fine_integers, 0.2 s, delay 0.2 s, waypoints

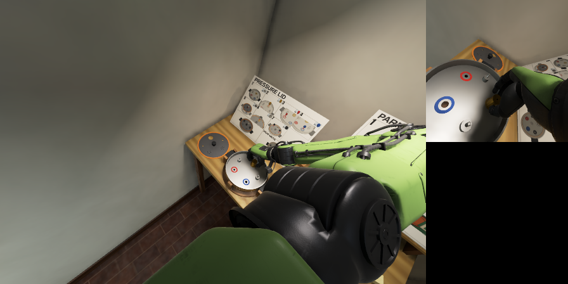R 294 -435 74, 0 0 -100, 100 -7 0, 30, tips 15 24 124, 24 70 126, 6 70 126, -10 40 66. Base. Head -37 54. Camera 108 -45 772, 46 -35 -81, -61 -80 0
29366,-43485,7446,22967,21413,-58,3025,1487,2436,12447,2411,6952,12566,618,6969,12560,-985,4011,6567,0,0,0,-6498,9496

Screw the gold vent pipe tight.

29377,-43470,7488,21047,23250,90,3118,1460,2420,12447,2412,6971,12569,618,6985,12578,-986,4010,6579,0,-1,10,-6496,9492
